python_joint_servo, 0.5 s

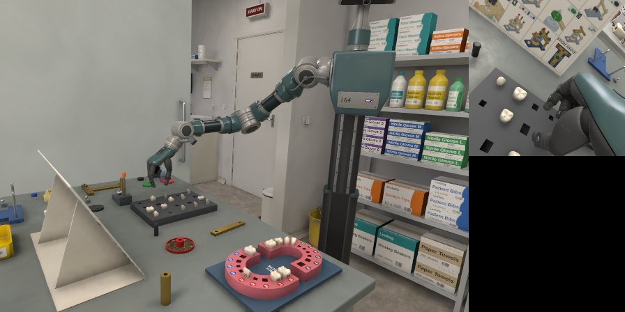R joints -25 48 36 80 56 -49 -5, 351 -642 113, 2 1 -100, 88 -47 2, 20, tips 15 22 124, 15 71 125, 6 44 74, -10 40 66, -22 39 59. Torso joints 906. Base. Camera 1257 -6 459, -92 -34 -21, -36 93 4
arm.servo_j([-0.428, 0.830, 0.623, 1.392, 0.971, -0.854, -0.083])
arm.gripper.move(0.020)
arm.move_thumb(0.015, 0.022, 0.124)
arm.move_index(0.015, 0.071, 0.125)
arm.move_middle(0.006, 0.044, 0.074)
arm.move_ring(-0.010, 0.040, 0.066)
arm.move_little(-0.022, 0.039, 0.059)
torso.move(0.906)
base.move(0.000, 0.000, 0.000)

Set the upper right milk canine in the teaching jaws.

arm.servo_j([-0.360, 0.844, 0.601, 1.140, 1.091, -0.760, -0.297])
arm.move_thumb(0.015, 0.023, 0.124)
